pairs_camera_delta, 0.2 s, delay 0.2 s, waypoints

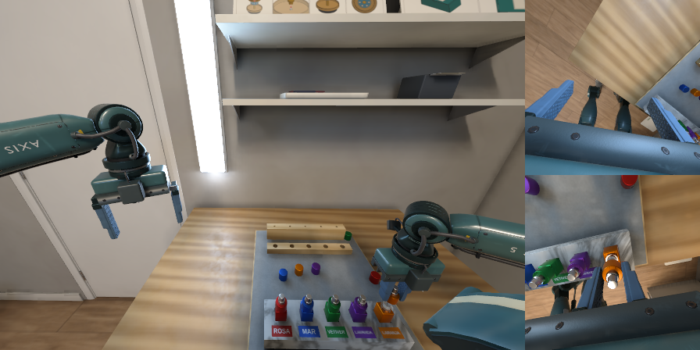R 303 277 408, 0 92 40, 100 0 -1, 27. L -246 104 377, 0 92 40, 91 -16 37, 110. Base. Camera 551, 0 -92 -40

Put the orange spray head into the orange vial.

R: position x=+0 y=+25 z=+11 rotation rx=+0.3 ry=+0.6 rz=+0.1 grip=-6 | L: position x=+0 y=+0 z=+0 | base forward=-1 left=+0 turn_left=+0.0
